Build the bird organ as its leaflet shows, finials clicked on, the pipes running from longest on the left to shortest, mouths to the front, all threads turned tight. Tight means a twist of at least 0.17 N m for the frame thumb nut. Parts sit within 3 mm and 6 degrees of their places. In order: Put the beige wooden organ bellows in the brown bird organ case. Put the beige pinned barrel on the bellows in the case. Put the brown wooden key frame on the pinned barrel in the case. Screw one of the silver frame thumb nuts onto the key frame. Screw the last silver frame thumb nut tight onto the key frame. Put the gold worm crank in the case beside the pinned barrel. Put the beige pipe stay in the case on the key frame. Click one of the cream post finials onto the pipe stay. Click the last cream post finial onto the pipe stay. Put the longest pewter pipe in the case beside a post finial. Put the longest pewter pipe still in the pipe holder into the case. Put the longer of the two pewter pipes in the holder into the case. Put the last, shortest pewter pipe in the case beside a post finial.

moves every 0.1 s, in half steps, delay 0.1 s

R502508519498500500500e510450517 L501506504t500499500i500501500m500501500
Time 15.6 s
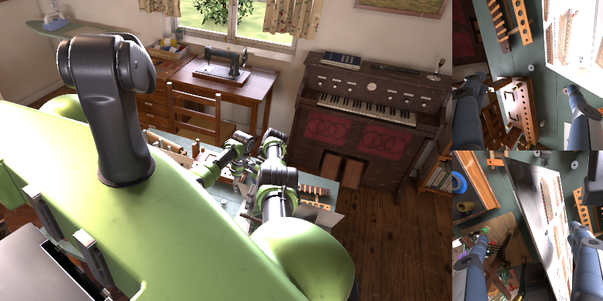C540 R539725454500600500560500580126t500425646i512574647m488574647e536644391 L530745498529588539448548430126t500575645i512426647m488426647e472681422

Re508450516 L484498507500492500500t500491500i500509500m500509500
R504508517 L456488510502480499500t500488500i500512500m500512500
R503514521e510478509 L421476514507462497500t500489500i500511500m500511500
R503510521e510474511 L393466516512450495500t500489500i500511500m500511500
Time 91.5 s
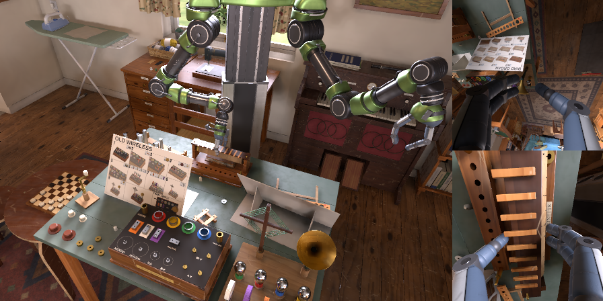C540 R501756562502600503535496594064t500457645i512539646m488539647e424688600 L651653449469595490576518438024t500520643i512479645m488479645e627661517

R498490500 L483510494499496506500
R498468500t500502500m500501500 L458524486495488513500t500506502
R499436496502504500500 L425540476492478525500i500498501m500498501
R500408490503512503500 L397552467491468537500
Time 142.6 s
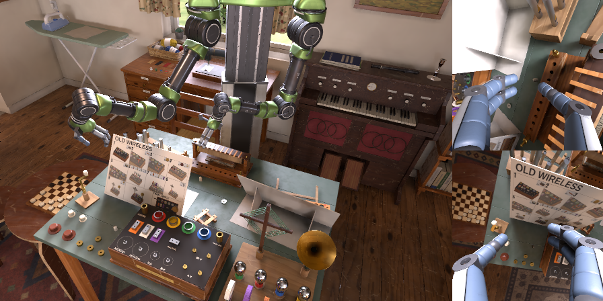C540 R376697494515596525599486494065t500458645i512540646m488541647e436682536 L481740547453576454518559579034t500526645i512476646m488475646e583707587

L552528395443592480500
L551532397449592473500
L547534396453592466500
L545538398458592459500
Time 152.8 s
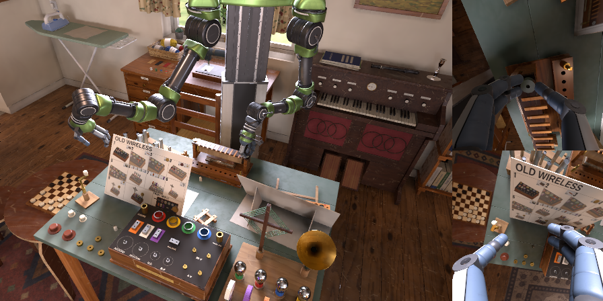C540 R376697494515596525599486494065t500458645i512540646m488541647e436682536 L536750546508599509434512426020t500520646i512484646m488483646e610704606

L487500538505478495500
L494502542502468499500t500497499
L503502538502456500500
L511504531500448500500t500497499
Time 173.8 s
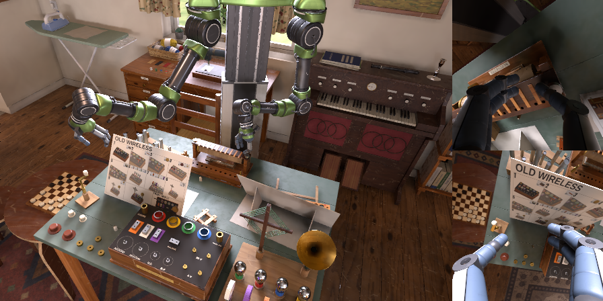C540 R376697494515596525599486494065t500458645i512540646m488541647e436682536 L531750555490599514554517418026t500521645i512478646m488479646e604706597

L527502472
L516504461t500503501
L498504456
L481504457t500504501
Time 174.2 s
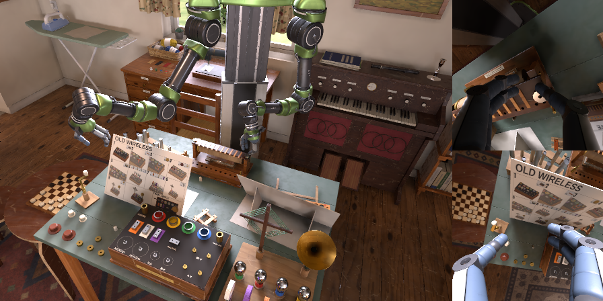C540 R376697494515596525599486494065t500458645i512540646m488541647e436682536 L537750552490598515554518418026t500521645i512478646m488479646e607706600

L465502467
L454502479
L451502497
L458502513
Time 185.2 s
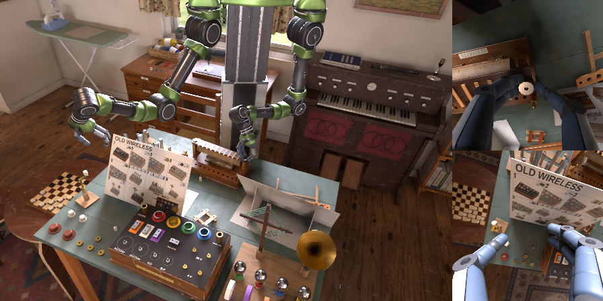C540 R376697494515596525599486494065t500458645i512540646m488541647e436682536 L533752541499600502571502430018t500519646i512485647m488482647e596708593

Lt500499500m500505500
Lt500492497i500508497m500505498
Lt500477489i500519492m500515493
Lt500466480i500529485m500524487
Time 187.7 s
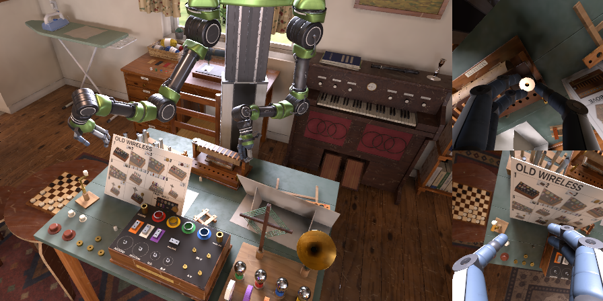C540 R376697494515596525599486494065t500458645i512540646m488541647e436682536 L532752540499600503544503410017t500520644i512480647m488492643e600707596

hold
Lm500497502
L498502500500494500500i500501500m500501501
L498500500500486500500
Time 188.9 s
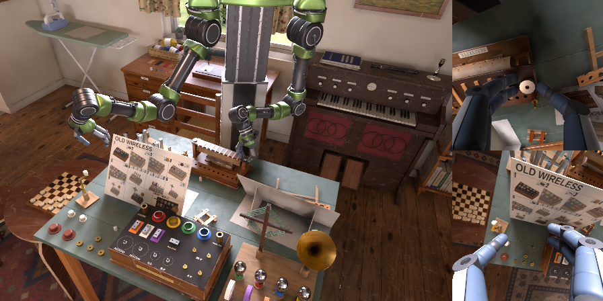C540 R376697494515596525599486494065t500458645i512540646m488541647e436682536 L533752540498600502571502430029t500523645i512477646m488477647e596708593

hold
hold
L500502500t500492500i500508500m500508500
L502502500t500497499i500502499m500503499
Lt500484494i500512496m500513496
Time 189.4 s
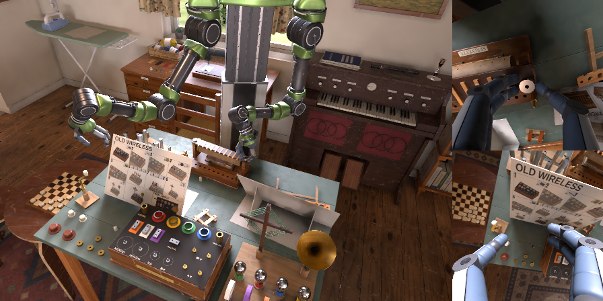C540 R376697494515596525599486494065t500458645i512540646m488541647e436682536 L533752540498600502572502430022t500520645i512480646m488481647e596708593

Lt500501500i500504500m500505500
Li500502501m500498501
Lt500489496i500506498m500508497
Lt500473487i500518492m500520491
L498504500500502500500t500464477i500527486m500529485
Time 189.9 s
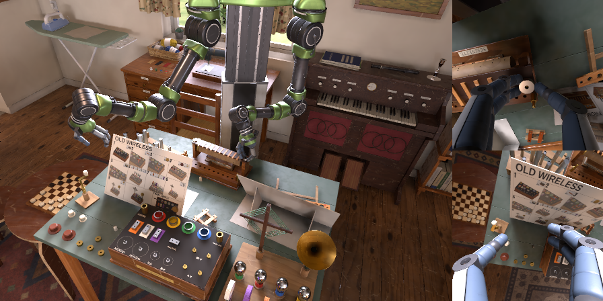C540 R376697494515596525599486494065t500458645i512540646m488541647e436682536 L533752540498600502572503430018t500518645i512484646m488483646e596708594

L498502500500510500500t500466479
L498502501500522500500i500527486m500529485
L498500501500538500500
L498500501500550500500
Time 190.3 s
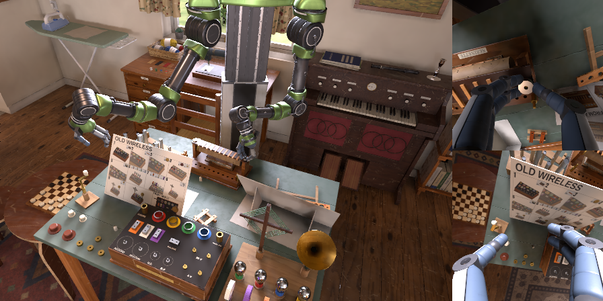C540 R376697494515596525599486494065t500458645i512540646m488541647e436682536 L534752540498600502568503427013t500515643i512485645m488485645e597707594

L498500500500548500500
L498500500500538500500
L498500501498524500500
hold
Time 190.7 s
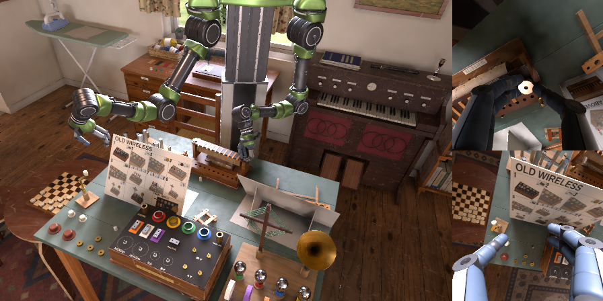C540 R376697494515596525599486494065t500458645i512540646m488541647e436682536 L534752540499600503548503412013t500515643i512485645m488485645e600707596

hold
L498500501500502500500
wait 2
L498500501500512500500
L498500500500524500500
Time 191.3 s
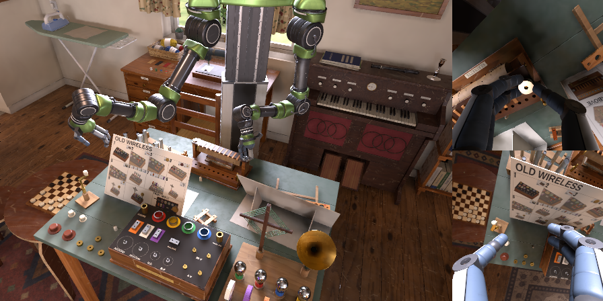C540 R376697494515596525599486494065t500458645i512540646m488541647e436682536 L534752540499600502544503410014t500515643i512485645m488485645e601707596

L498500500500544500500
L498500500500556500500
L498502501498554500500
L500502500498542500500i500529485m500526487
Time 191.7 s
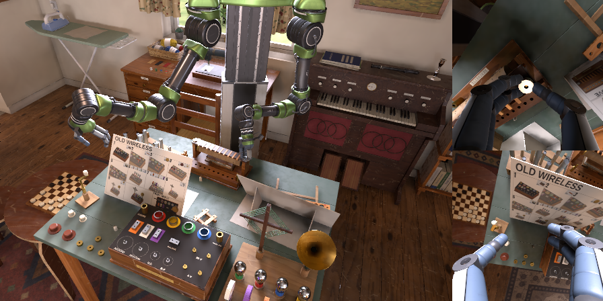C540 R376697494515596525599486494065t500458645i512540646m488541647e436682536 L533752540499600503525503403013t500515643i512484645m488487645e603707598

hold
L502500500500512500500
hold
hold
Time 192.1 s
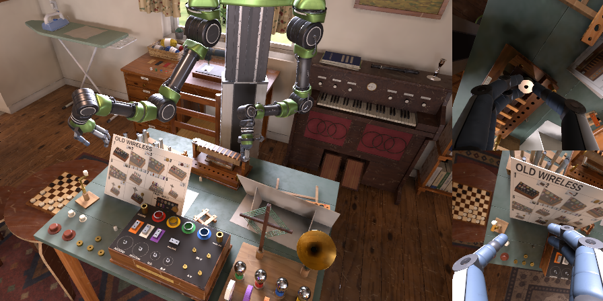C540 R376697494515596525599486494065t500458645i512540646m488541647e436682536 L533752540500600502508502400012t500515643i512485645m488488645e605706599

hold
L502502500500514500500
L502502500500526500500
L502500500500534500500
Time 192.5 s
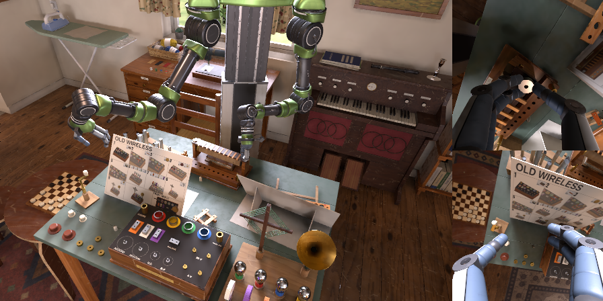C540 R376697494515596525599486494065t500458645i512540646m488541647e436682536 L533752540500600503504503400011t500515643i512484645m488488645e606706599

L502500500500534500500
L502502500500524500500
Lt500468481i500530484m500523488
hold
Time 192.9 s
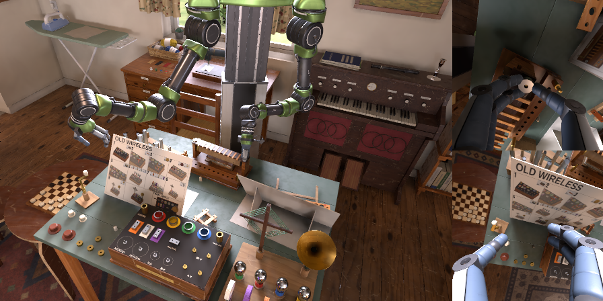C540 R376697494515596525599486494065t500458645i512540646m488541647e436682536 L533752540500600503488503401011t500515643i512484645m488489645e607705601

hold
Rt500504500i500496500m500496500 Lt500475487i500523489m500518491
Rt500512500i500488500m500488500 Lt500491496i500508497m500506497
Rt500512500m500488500 Lt500501500i500499500m500499500
Rt500512500i500488500m500488500 Lt500502500i500498500m500498500
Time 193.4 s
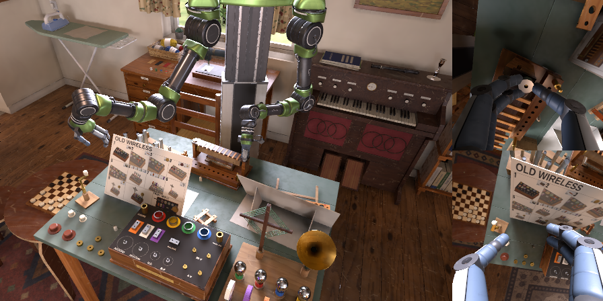C540 R376697494515596525599486494056t500463645i512536646m488537647e436682536 L533752540500600503487503401012t500515643i512484645m488488645e608705601

Rt500503500i500498500m500497500 Lt500503500i500498500m500497500
Rt500508498i500494499m500494498 Li500498500
Rt500501500i500499500m500499500
Rt500506499i500495499m500495499 Lm500499500
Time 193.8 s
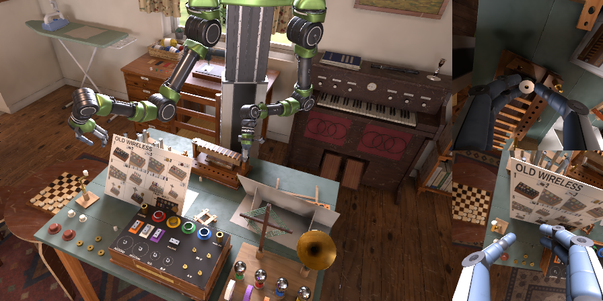C540 R376697494515596525599486494036t500473645i512527646m488527646e436682536 L533752540500600503486503401019t500519643i512481646m488484645e608705601

Rt500500501i500499501m500499501
Rt500504500i500497500m500497500
R494508499500502500500t500498501i500500501m500500501 L499498498
R480526497498510501500 L500480498m500501499
R457550498493518504500m500501500 L500456498500494500500
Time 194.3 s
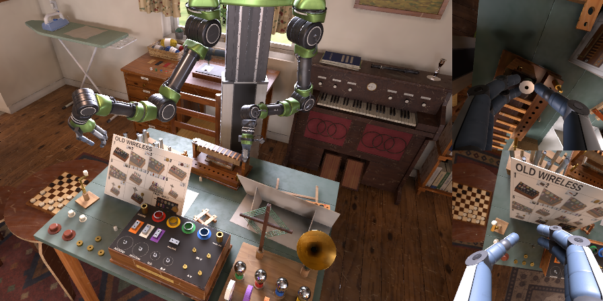C540 R375698494515596525599486492030t500476645i512524647m488524647e436682536 L533751540500600503486503401021t500519643i512480646m488483645e608705601

R426572499486528507500 L507428496501472502500t500499500
R401584501483536510500 L517408490503450507500t500501501i500499500m500496501
R390592505481540512500 L542404477504430509500t500503502i500498501m500495502
R389600507482542514500 L570412465505420512500t500504502i500498501m500495502
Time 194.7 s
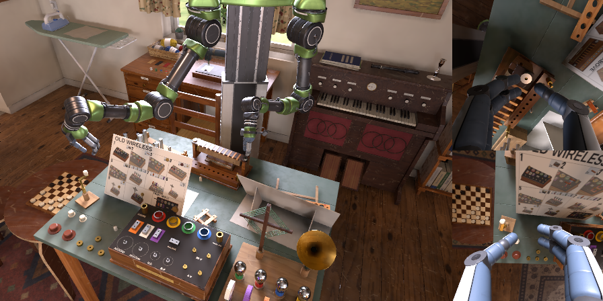C540 R364709494515598515597489477032t500475646i512524647m488524647e432680538 L535739539497600503504503400022t500520644i512480646m488482645e606706601

R407612511482542514500 L595434453503414513500i500498501m500496501
R425620511484542517500 L611456446501412513500
R450620513486538515500 L622476443499410512500t500501500
R469608511489532514500 L627488442497410512500t500501500i500499500
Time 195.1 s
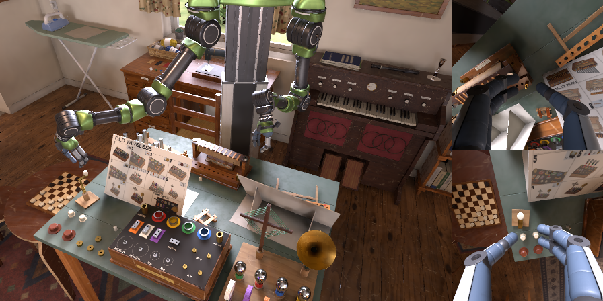C540 R348727495509600503589493455032t500475646i512524647m488524647e426677540 L551727532487599501551507414028t500523645i512478647m488478647e603706603

R484584507491520510500 L627494440495412511500
R493560503 L625496441494414509500
R496536501499504504500 L613492447492420506500
L597490453493430504500
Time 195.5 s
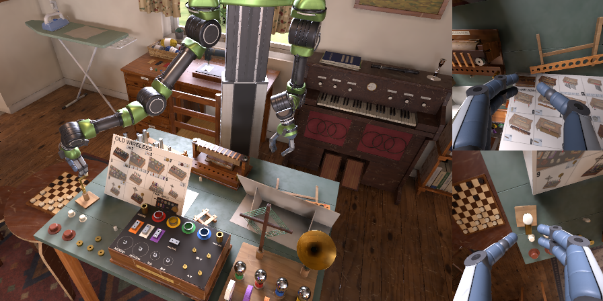C540 R345741497504600497584495445032t500475646i512524647m488524647e425677541 L572725522482598490586511450029t500524645i512477647m488477647e598706608

L572490466493448503500
L549492475495464503500
L526496488498480501500
hold
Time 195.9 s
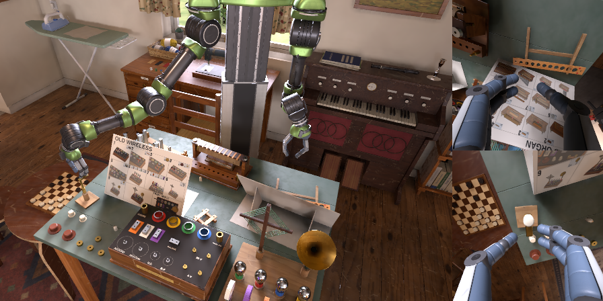C540 R345742497504600498583496445032t500475646i512524647m488524647e425677541 L584723516483597482597513478030t500524645i512477647m488477647e593706606

hold
L500502498
hold
hold
L499502498
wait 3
R497504497
hold
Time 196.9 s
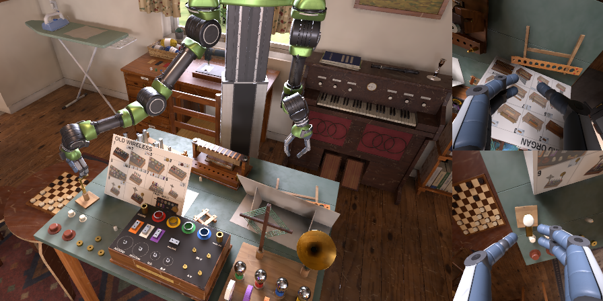C540 R345742497504600498583496445032t500475646i512524647m488524647e425677541 L585723516483597481597513480030t500524645i512477647m488477647e593707605

hold
hold
R502516499495502503500
R507526497493502504500
R506536499
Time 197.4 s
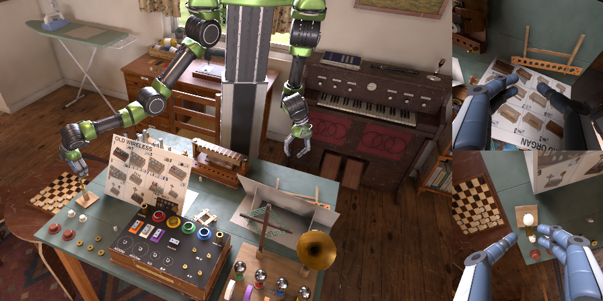C540 R345742497503600497583496445032t500475646i512524647m488524647e425677541 L585723516483597481597513480030t500524645i512477647m488477647e593707605

R502536499
R499534498
R499530498
hold
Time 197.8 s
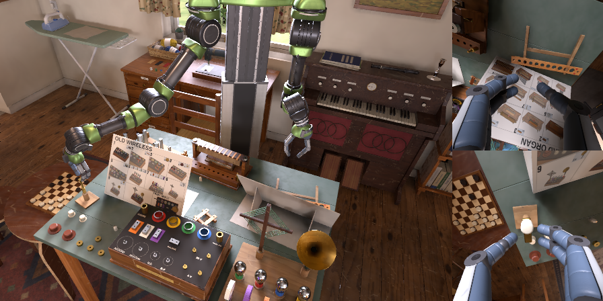C540 R346747497502600494583496444032t500475646i512524647m488524647e427679542 L585723516483597481597513480030t500524645i512477647m488477647e593707605

hold
hold
hold
Rt500505500i500494500m500495500
hold
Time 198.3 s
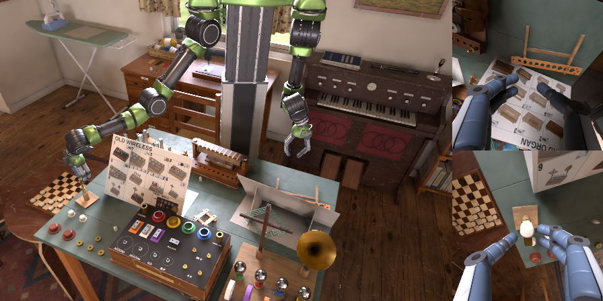C540 R346749497501600494583496444030t500476646i512523647m488523647e426679542 L585723516483597481597513480030t500524645i512477647m488477647e593707605

Rt500505500i500494500m500495500
Rt500505500i500494500m500495500
Rt500505500i500494500m500495500
Rt500505500i500494500m500495500
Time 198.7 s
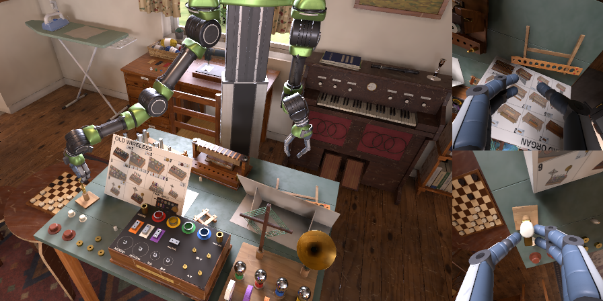C540 R346749497501600494583496444016t500483646i512515647m488517647e426679542 L585723516483597481597513480030t500524645i512477647m488477647e593707605

Rt500505500i500494500m500495500
Rt500506500i500494500m500495500
Rt500501499i500498499m500499500
Rt500507497i500494497m500495498
Rt500514494i500489495m500490496
Rt500518491i500486493m500487494
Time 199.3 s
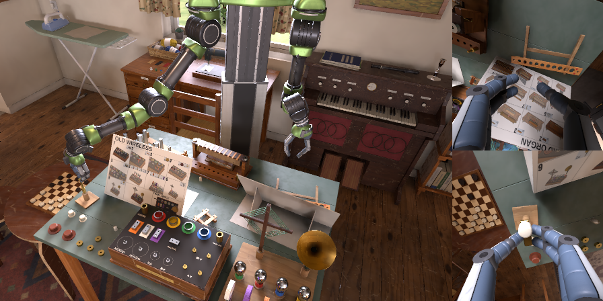C540 R346749497502600494583496444010t500485646i512512647m488513647e426679542 L585723516483597481597513480030t500524645i512477647m488477647e593707605

R498494500t500517492i500486494
R498472500t500517492i500485494m500487495
R498450500
R499438498
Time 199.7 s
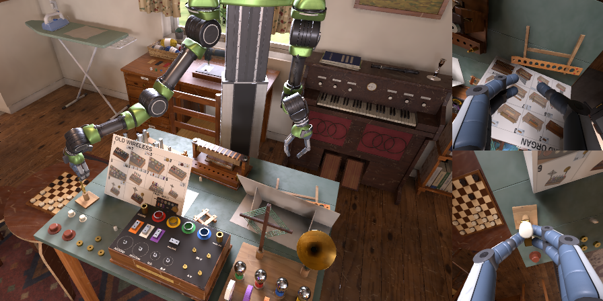C540 R346747497501600494583496444008t500487645i512512647m488513646e427680542 L585723516483597481597513480030t500524645i512477647m488477647e593707605

R499432498
R499430498
R499434498
R498448500
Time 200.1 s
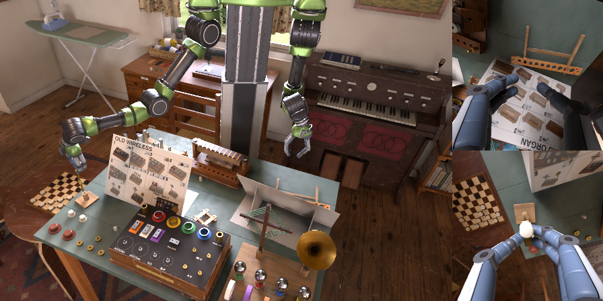C540 R346734497501600494583496444008t500487645i512512647m488513647e427680543 L585723516483597481597513480030t500524645i512477647m488477647e593707605

R498466500
hold
hold
hold
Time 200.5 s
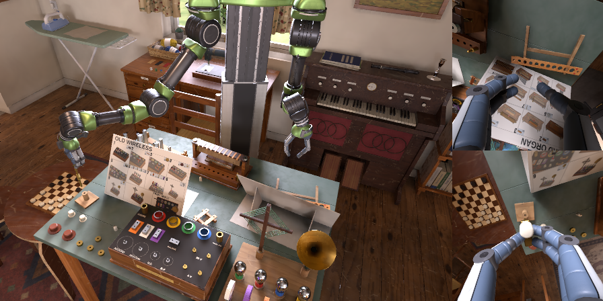C540 R346728497501600494583496444008t500487645i512512647m488513647e427680543 L585723516483597481597513480030t500524645i512477647m488477647e593707605

hold
B501504495
B504515481
R500502498 B509529463
B513539450
